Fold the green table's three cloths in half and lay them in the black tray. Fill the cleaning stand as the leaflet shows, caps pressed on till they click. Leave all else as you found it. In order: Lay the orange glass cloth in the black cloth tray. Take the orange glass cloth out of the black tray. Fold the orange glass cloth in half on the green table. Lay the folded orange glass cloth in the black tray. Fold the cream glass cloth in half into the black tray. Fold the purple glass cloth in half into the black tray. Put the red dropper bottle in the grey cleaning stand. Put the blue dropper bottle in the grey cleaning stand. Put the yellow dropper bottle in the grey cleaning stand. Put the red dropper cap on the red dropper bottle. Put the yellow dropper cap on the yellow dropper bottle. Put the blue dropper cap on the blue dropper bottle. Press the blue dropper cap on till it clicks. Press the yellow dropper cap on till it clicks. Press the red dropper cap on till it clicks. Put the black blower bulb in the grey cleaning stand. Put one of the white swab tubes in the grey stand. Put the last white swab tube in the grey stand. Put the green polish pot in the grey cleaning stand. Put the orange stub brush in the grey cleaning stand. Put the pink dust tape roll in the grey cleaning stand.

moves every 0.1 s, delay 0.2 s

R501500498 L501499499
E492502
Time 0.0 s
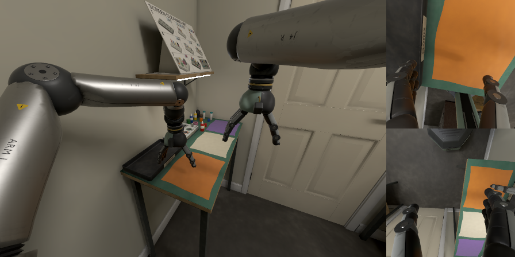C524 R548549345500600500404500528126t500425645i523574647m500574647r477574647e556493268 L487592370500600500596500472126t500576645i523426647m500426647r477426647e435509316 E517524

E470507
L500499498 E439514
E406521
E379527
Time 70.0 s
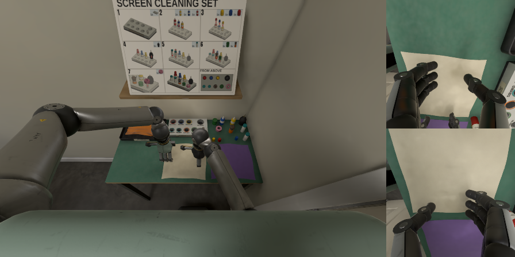C554 R512683330500600500500500600060t500460645i523538646m500538647r477537646e553634249 L466679338500600500500500600049t500534645i523468647m500468647r477468647e408574309 E500554

L501500499500501500500t500498500i500501500m500501500r500501500
Lt500496499i500502499m500502499r500502499
Lt500496499i500502499m500502499r500502499
hold
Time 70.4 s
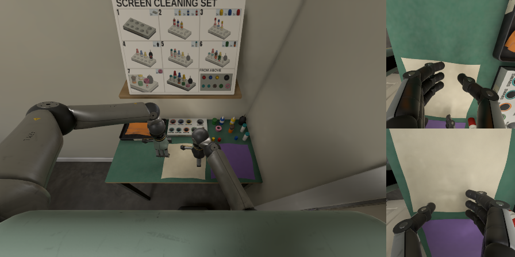C554 R512683330499600500500500600060t500460645i523538646m500538647r477537646e552634250 L463678339499600498502502600025t500523645i523480647m500480647r477480647e406573310 E500554

Lm500503500
L501499498500500500500t500492497i500504499m500505499r500504499
Lt500501501i500499501m500500501r500500501
Lt500499501i500502501m500502501r500502501
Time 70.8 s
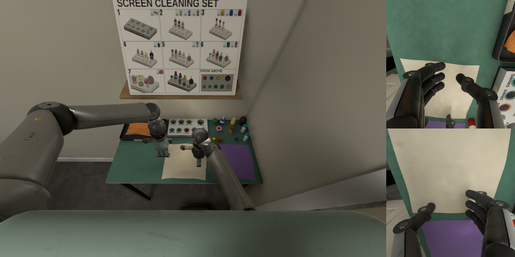C554 R512683330500600500500500600060t500460645i523538646m500538647r477537646e553634249 L463679339499600498502502600020t500520644i523481646m500481646r477481646e407573309 E500554

Lt500495499i500502500m500503500r500502500
L497499498501500500500t500502501i500501500m500499500r500499500
L487500493505499500500i500499500m500498500r500499500
L475500489509498499500
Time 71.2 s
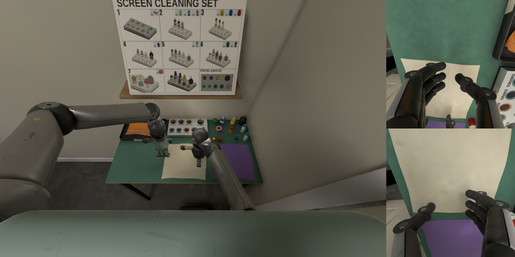C554 R512683330500600500500500600060t500460645i523538646m500538647r477537646e553634249 L463678339499600498502502600015t500517644i523483647m500484647r477483647e407573309 E500554

L463501489512498499500
L455501493512499499500
L453501500510500499500
L454500508508500500500
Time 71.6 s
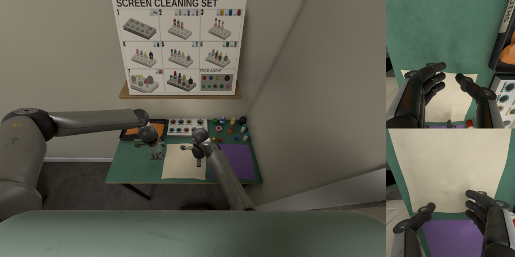C554 R512683330499600500500500600060t500460645i523538646m500538647r477537646e553634249 L453679336500599510500490599019t500519645i523482646m500482647r477482646e394572301 E500554

L458500513507500500500
L460500519506500500500e483491482
L460500526505500500500
L464499533504500500500
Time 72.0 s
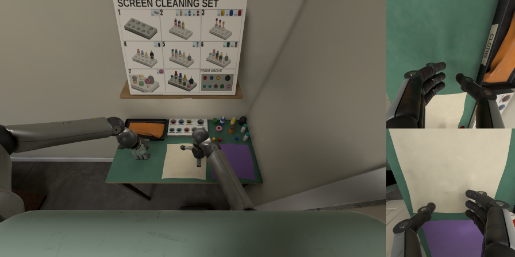C554 R512683330500600500500500600060t500460645i523538646m500538647r477537646e553634250 L433680340500597523500477597020t500519645i523482646m500482647r477482646e380569287 E500554

L470500537504500500500
L480501541503500500500
L491501543502500501500
L497501546
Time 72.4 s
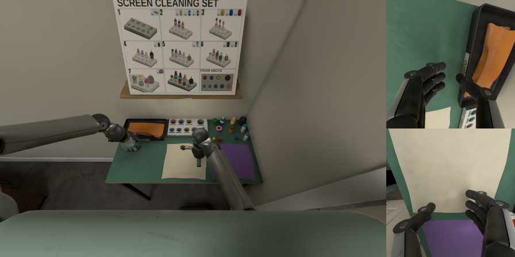C554 R512683330500600500500500600060t500460645i523538646m500538647r477537646e553634250 L416680354501596529499471596020t500519645i523482646m500482647r477482646e377567285 E500554

L499502548
L499505546
L500509541
L501510531
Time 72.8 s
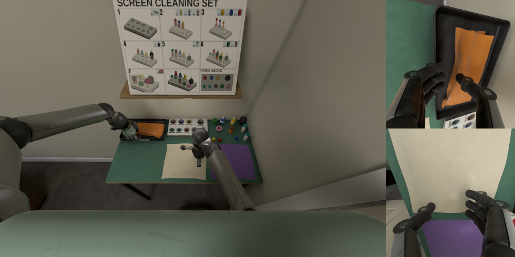C554 R512683330500600500500500600060t500460645i523538646m500538647r477537646e553634249 L413681374500595530500470595020t500519645i523482646m500482647r477482646e387570295 E500554

L501508515
L500505502
hold
hold
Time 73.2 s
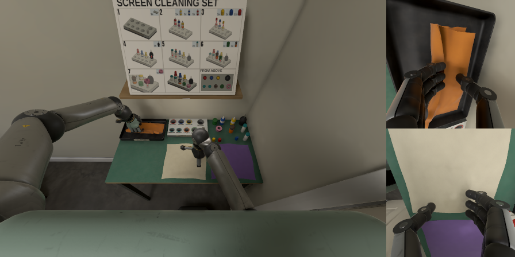C554 R512683330500600500500500600060t500460645i523538646m500538647r477537646e553634249 L413686388500595530499470595020t500519645i523482646m500482647r477482646e400575303 E500554

hold
hold
hold
hold
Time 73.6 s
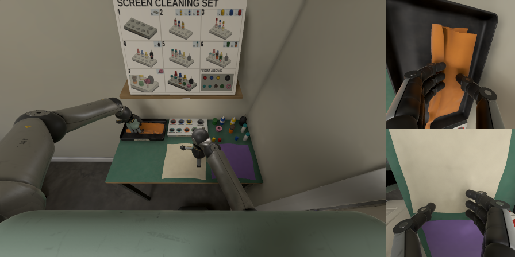C554 R512683330500600500500500600060t500460645i523538646m500538647r477537646e553634249 L412687388500595530499470595020t500519645i523482646m500482647r477482646e400576304 E500554

L502498498
hold
hold
L501498499
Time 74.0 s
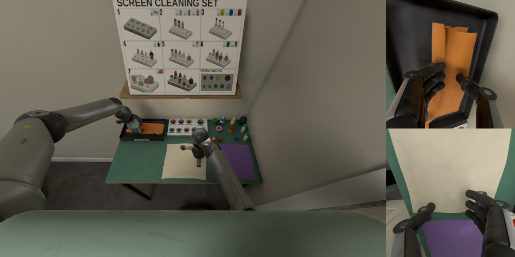C554 R512683330500600500500500600060t500460645i523538646m500538647r477537646e553634249 L413687387500595530499470595020t500519645i523482646m500482647r477482646e400576304 E500554

hold
L501498499
L501495499
L501492500
L500492502
L501494505
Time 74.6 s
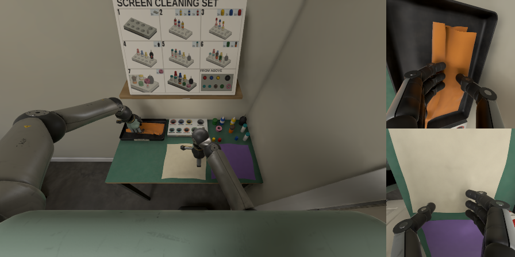C554 R512683330500600500500500600060t500460645i523538646m500538647r477537646e553634249 L413686387500595531499469595020t500519645i523482646m500482647r477482646e400575304 E500554

L502496509
L501498512
L501502509
L501506502
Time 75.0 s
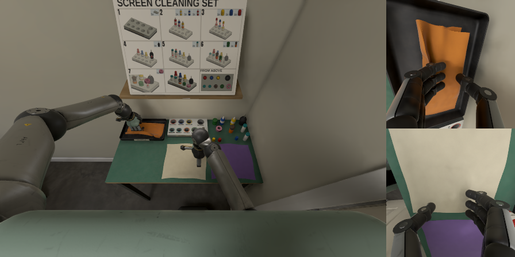C554 R512683330500600500500500600060t500460645i523538646m500538647r477537646e553634249 L413684390500595530499470595020t500519645i523482646m500482647r477482646e401575305 E500554

L501508499
L500508498
L501504498
L501500499
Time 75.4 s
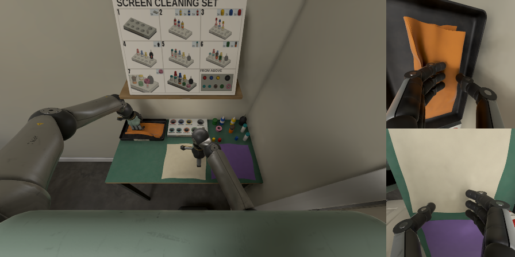C554 R512683330500600500500500600060t500460645i523538646m500538647r477537646e553634249 L413686393500595530499470595020t500519645i523482646m500482647r477482646e406577307 E500554

hold
hold
hold
hold
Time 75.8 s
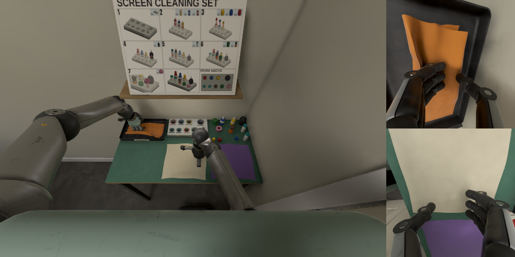C554 R512683330500600500500500600060t500460645i523538646m500538647r477537646e553634249 L413688393500595530499470595020t500519645i523482646m500482647r477482646e407578307 E500554

L501499498
L501499497
L501499495
L501499493
L501499492
L501499491
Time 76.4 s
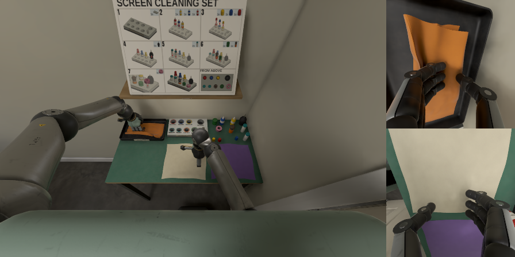C554 R512683330500600500500500600060t500460645i523538646m500538647r477537646e553634249 L413688392500595530499470595019t500519645i523482646m500482647r477482646e406578307 E500554

L501499491
L501499491
L501499492
L501499493m500499500
